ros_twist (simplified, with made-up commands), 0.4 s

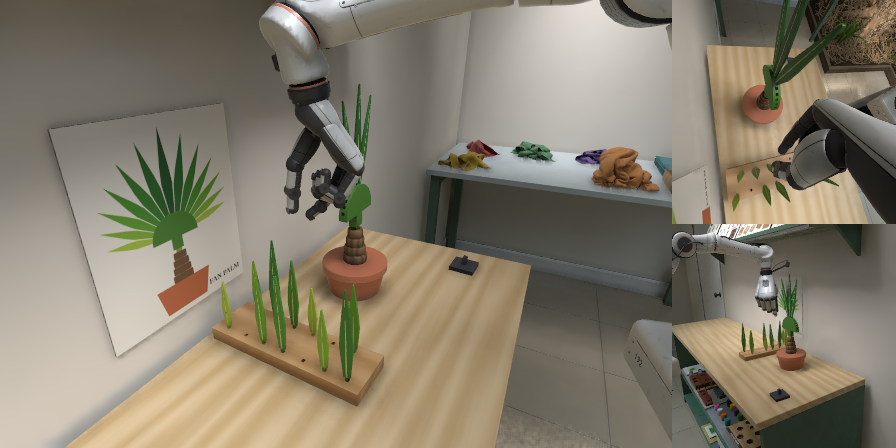R 720 -139 1059, 41 17 -90, -75 -51 -43, 4, tips 22 48 176, 22 85 178, 9 62 106, -14 57 94, -30 56 85. Base. Camera 490 480 1315, 24 -88 -40, -96 -26 -1

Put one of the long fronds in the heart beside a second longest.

twist: {linear: {x: 0.040, y: 0.019, z: -0.028}, angular: {x: -0.33, y: 0.16, z: 0.35}}
gripper: {position: 0.004}
thumb: {thumb_x: 0.000, thumb_y: 0.000, thumb_z: 0.000}
index: {index_x: 0.000, index_y: 0.000, index_z: 0.000}
middle: {middle_x: 0.000, middle_y: 0.000, middle_z: 0.000}
ring: {ring_x: 0.000, ring_y: 0.000, ring_z: 0.000}
little: {little_x: 0.000, little_y: 0.000, little_z: 0.000}
cmd_vel: {linear: {x: 0.000, y: 0.000}, angular: {z: 0.000}}
